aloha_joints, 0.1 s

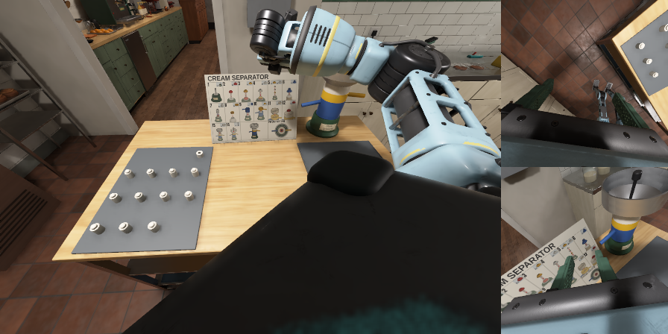R joints 125 62 -95 94 -139 102 88, 560 -557 1173, 32 -76 -57, -92 -39 1, 40. L joints 141 62 -103 92 105 -104 30, 473 411 1160, 0 0 -100, 0 -100 0, 110. Torso joints 460. Base. Head -40 48. Camera 141 -50 1375, 51 -43 -74, -64 -77 0
[2.459, 1.090, -1.793, 1.612, 1.830, -1.822, 0.526, 1.00, 2.185, 1.088, -1.657, 1.638, -2.420, 1.784, 1.535, 0.36, 0.460, 0.000, 0.000, 0.000, -0.698, 0.836]

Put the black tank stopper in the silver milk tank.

[2.460, 1.091, -1.792, 1.613, 1.830, -1.823, 0.527, 1.00, 2.201, 1.050, -1.688, 1.638, -2.399, 1.799, 1.576, 0.36, 0.460, 0.000, 0.000, 0.000, -0.698, 0.836]
